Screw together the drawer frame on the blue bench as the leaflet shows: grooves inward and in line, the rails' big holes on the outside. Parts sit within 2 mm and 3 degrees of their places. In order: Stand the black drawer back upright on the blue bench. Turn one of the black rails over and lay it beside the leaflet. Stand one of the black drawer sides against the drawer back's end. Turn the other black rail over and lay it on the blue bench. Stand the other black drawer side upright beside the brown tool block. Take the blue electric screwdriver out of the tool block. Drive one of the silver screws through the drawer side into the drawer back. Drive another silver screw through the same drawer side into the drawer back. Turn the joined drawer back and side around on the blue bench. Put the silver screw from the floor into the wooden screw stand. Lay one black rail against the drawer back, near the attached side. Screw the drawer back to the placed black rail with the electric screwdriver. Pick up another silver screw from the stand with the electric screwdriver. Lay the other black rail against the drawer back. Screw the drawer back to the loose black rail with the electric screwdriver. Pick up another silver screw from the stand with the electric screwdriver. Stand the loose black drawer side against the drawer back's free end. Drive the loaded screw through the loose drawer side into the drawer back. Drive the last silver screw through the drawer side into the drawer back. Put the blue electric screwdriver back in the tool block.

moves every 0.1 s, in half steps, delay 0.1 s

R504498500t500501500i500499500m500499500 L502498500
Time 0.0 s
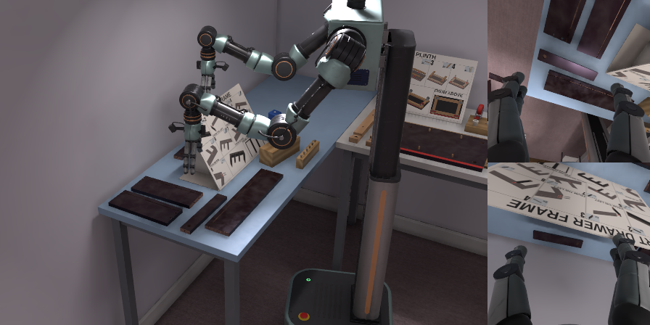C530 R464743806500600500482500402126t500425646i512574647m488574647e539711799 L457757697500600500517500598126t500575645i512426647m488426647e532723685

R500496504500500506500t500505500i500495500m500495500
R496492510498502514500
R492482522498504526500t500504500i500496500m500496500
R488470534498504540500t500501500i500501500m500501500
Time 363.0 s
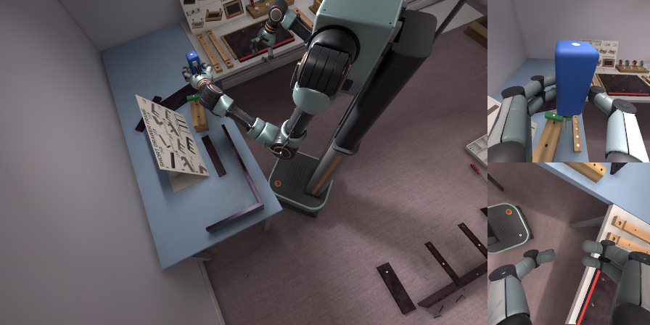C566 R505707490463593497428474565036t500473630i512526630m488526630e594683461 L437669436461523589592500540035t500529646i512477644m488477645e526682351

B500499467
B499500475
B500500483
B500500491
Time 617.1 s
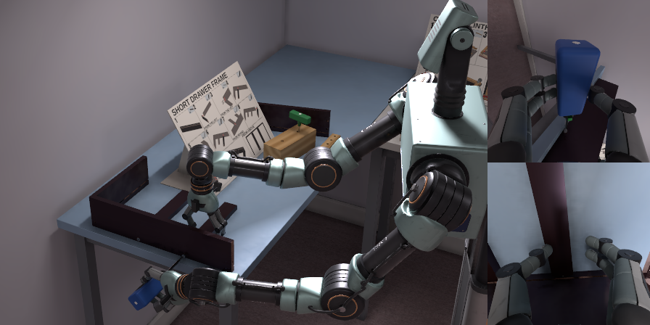C530 R472807681502600502587499451050t500466645i512533647m488534646e549754680 L441813628438554557451417525036t500529646i512476644m488477644e554774581

hold
hold
L506502522
hold
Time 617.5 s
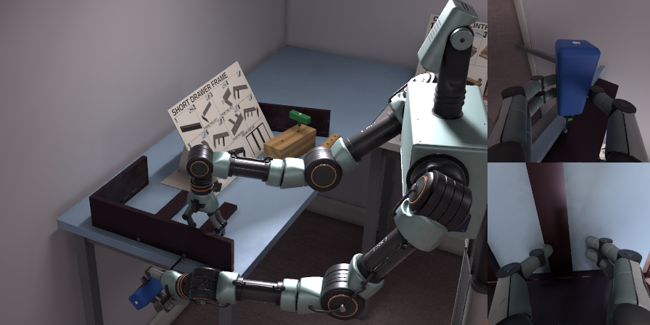C530 R472807680502600502587499451050t500467645i512533647m488534646e549754680 L441813629438554557451417525036t500529646i512476644m488477644e554774581

hold
Rt500494503
hold
hold
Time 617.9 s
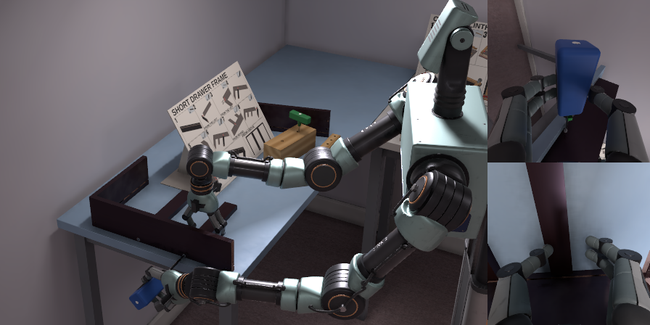C530 R472807680502600502588499452049t500467645i512533647m488534646e549754679 L441813629438554557450417525036t500529646i512476644m488477644e554774582

L502502518
hold
hold
hold
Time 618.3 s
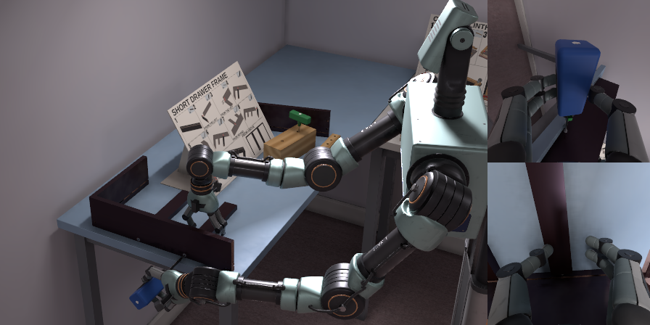C530 R472807680502600502588499452049t500467645i512533647m488534646e549754679 L441813629438554557450417525036t500529646i512476644m488477644e554774582

Rt500493503
hold
hold
hold
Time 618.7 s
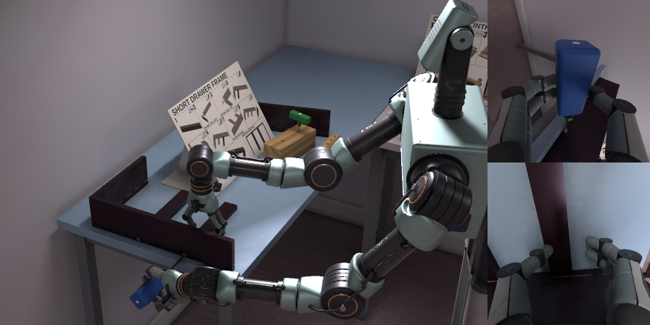C530 R472807680502600502588499452049t500467645i512533647m488534646e549754679 L442813630439554558450417525036t500529646i512476644m488477644e554774582

hold
hold
hold
hold
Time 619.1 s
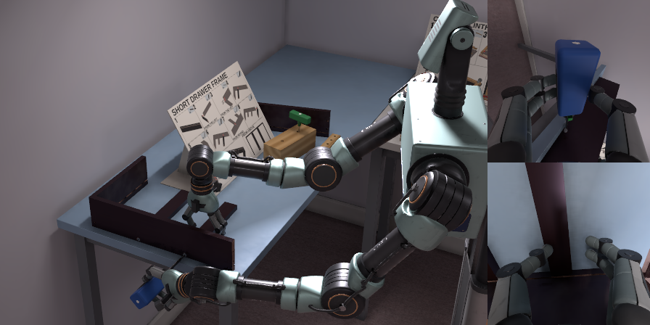C530 R473807680502600502588499452050t500467645i512533647m488534646e549754679 L442813630439554558450417525036t500529646i512476644m488477644e554774582

hold
hold
hold
Rt500493503
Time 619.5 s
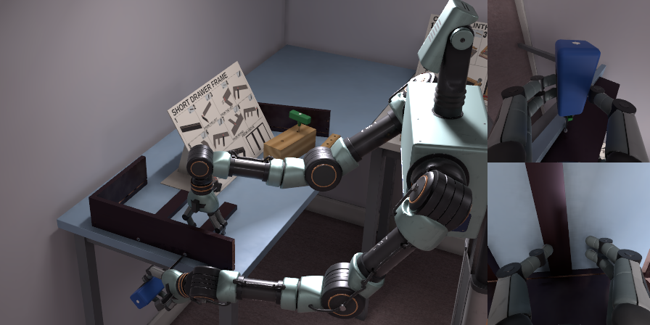C530 R473807680502600502588499452050t500467645i512533647m488534646e549754679 L442813630439554558450417525036t500529646i512476644m488477644e554774582

hold
hold
hold
hold
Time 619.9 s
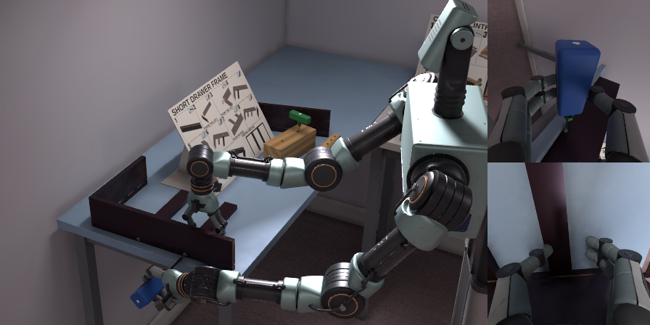C530 R473807680502600502588499452050t500466645i512533647m488534646e549754679 L442813630439554558450417525036t500529646i512476644m488477644e554774582

Rt500493504
hold
hold
hold
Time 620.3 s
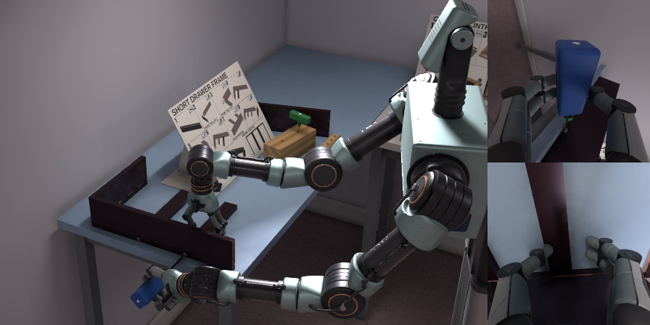C530 R473807680502600502588499452050t500467646i512533647m488534646e549754679 L442813630439554558450417525036t500529646i512476644m488477644e554774582

hold
Rt500492503
hold
hold
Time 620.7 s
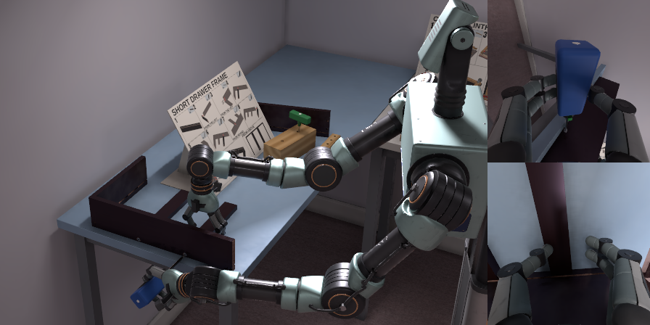C530 R473807680502600502588499452050t500467646i512533647m488534646e549754679 L442813630439554558450417525036t500529646i512476644m488477644e554774582

R520562498 L500502512
Rt500492502 L500502514
L502502518
L502502520506502504500
